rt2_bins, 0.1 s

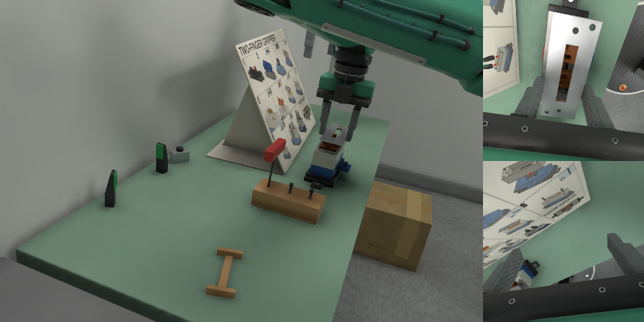R 658 -126 1029, 0 0 -100, 0 -100 0, 110. L 445 99 910, 1 1 -100, -94 -33 -1, 49. Camera 27 927 1217, 58 -71 -41, -74 -67 12

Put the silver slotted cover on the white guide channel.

0 128 128 128 128 128 128 0 129 129 127 128 128 129 164
